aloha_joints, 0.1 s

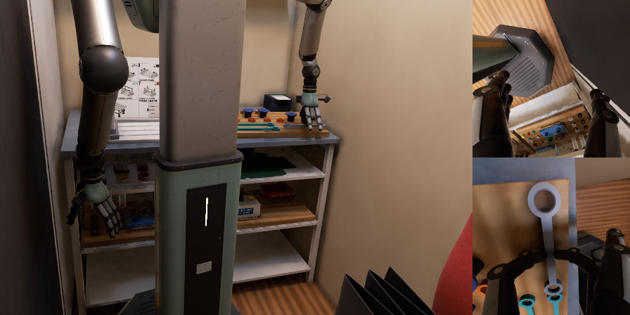R joints 67 77 -125 63 -41 19 -80, 278 -697 845, -10 2 -99, -96 26 11, 8, tips 0 -15 129, 23 90 139, 0 10 130, -23 93 138. L joints -49 1 0 96 0 -48 -131, 75 250 671, 0 2 -100, 66 75 2, 126, tips 0 76 145, 23 -74 147, 0 -74 147, -23 -74 147. Torso joints 905. Base. Camera -1014 407 1301, 81 -47 -35, -48 -87 6
[-0.850, 0.024, 0.007, 1.684, 0.000, -0.837, -2.283, 1.00, 0.000, 0.076, 0.145, 0.023, -0.074, 0.147, 0.000, -0.074, 0.147, -0.023, -0.074, 0.147, 1.165, 1.343, -2.176, 1.095, -0.708, 0.324, -1.391, 0.06, 0.000, -0.015, 0.129, 0.023, 0.090, 0.139, 0.000, 0.010, 0.130, -0.023, 0.093, 0.138, 0.905, 0.000, 0.000, 0.000]

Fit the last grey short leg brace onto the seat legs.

[-0.850, 0.024, 0.007, 1.684, 0.000, -0.837, -2.283, 1.00, 0.000, 0.076, 0.145, 0.023, -0.074, 0.147, 0.000, -0.074, 0.147, -0.023, -0.074, 0.147, 1.196, 1.365, -2.170, 1.116, -0.745, 0.310, -1.409, 0.00, 0.000, 0.000, 0.118, 0.023, 0.088, 0.140, 0.000, -0.013, 0.113, -0.023, 0.089, 0.140, 0.905, 0.000, 0.000, 0.000]
